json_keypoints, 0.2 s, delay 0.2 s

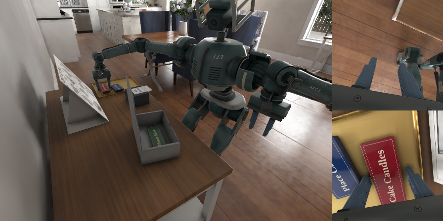R 446 -581 18, 0 1 -100, 98 -21 0, 63. L 282 375 161, 1 0 -100, -2 -100 0, 41. Base. Camera 855 511 551, -56 -62 -55, -75 66 2
{"right": {"points": [445.7, -581.4, 137.9, 405.2, -571.8, 17.8, 486.8, -589.3, 17.9]}, "left": {"points": [281.2, 374.7, 280.6, 281.8, 344.5, 160.6, 283.2, 405.0, 160.6]}, "base": [0.0, 0.0, 0.000]}

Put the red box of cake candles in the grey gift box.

{"right": {"points": [445.9, -581.5, 138.4, 424.2, -576.0, 18.4, 468.2, -585.4, 18.4]}, "left": {"points": [281.3, 374.8, 280.8, 281.9, 344.5, 160.8, 283.3, 405.0, 160.8]}}
